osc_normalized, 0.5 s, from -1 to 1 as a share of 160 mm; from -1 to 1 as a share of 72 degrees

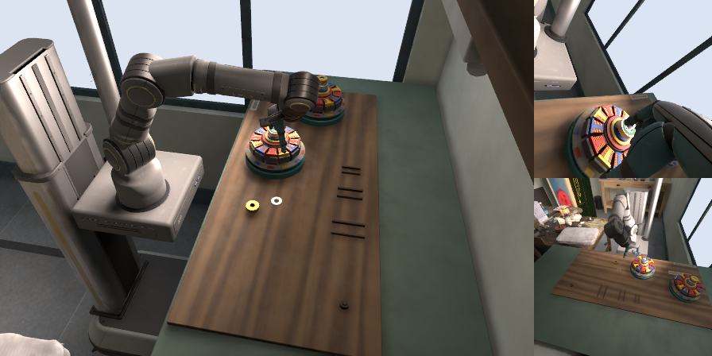R 427 68 157, 0 0 -100, -47 88 0, 59, tips 13 -10 103, 13 87 105, 5 37 63. Base. Camera 545 -699 765, -13 71 -69, 98 18 0

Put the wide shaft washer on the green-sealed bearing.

[0.047, -0.209, -0.267, -0.002, 0.006, 0.046, 0.22, 0.000, 0.126, -0.081, 0.000, -0.132, -0.074, 0.000, 0.000, 0.000, 0.000, 0.000, 0.000]
